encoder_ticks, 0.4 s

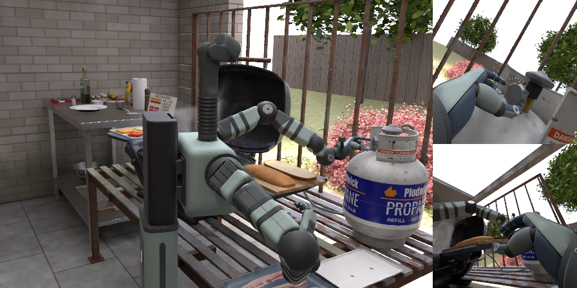R joints 48 75 72 125 -50 -43 -70, 316 -122 258, -11 99 0, 68 8 73, 26, tips 13 20 104, 17 59 105, 4 58 105, -11 59 102. L joints 118 5 32 74 27 59 66, 758 124 401, 90 -43 1, -41 -86 -30, 37, tips 12 -5 104, 13 -74 105, 5 -36 62, -8 -34 55. Torso joints 591. Base. Camera -268 -1243 772, 27 94 -24, 96 -27 2
2598,2903,2865,3475,1477,1563,1246,26,13,20,104,17,59,105,4,58,105,-11,59,102,3394,2103,2408,2892,2360,2725,2799,37,12,-5,104,13,-74,105,5,-36,62,-8,-34,55,591,0,0,2048

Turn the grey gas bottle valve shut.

2598,2903,2865,3474,1477,1563,1247,26,12,20,104,17,59,105,4,59,105,-11,60,102,3376,2228,2699,2876,2504,2473,2975,38,12,-5,104,13,-74,105,6,-36,62,-8,-34,55,591,0,0,2048
